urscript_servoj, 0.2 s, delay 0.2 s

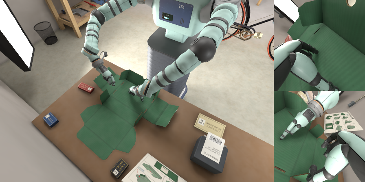R joints 58 52 -52 86 116 -57 -35, 553 -130 117, 14 16 -98, 22 96 19, 31, tips 12 9 91, 13 70 92, 5 37 62. L joints 98 25 -126 73 -5 27 78, 491 -5 11, 0 -1 -100, 2 100 -1, 62, tips 13 13 102, 13 -88 104, 5 -37 62. Torso joints 247. Base. Camera 850 299 761, -44 -35 -83, -57 82 -5
servoj([1.0145, 0.9017, -0.9046, 1.4965, 2.0188, -0.9891, -0.6062]) # right
rq_move(156) # right
set_thumb([0.012, 0.009, 0.091]) # right
set_index([0.013, 0.070, 0.092]) # right
set_middle([0.005, 0.037, 0.062]) # right
servoj([1.7046, 0.4308, -2.2019, 1.2678, -0.0924, 0.4715, 1.3679]) # left
rq_move(57) # left
set_thumb([0.013, 0.013, 0.102]) # left
set_index([0.013, -0.088, 0.104]) # left
set_middle([0.005, -0.037, 0.062]) # left
set_torso([0.247])
set_base([0.000, 0.000, 0.0000])

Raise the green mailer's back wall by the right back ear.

servoj([1.1596, 0.7720, -0.9461, 1.1716, 1.9992, -1.1228, -0.6740]) # right
set_thumb([0.013, 0.009, 0.091]) # right
servoj([1.6756, 0.4184, -2.2020, 1.2423, -0.0966, 0.4719, 1.3573]) # left
rq_move(104) # left
set_thumb([0.013, 0.006, 0.103]) # left
set_index([0.014, -0.074, 0.107]) # left
set_torso([0.246])
set_base([0.000, 0.000, -0.0001])
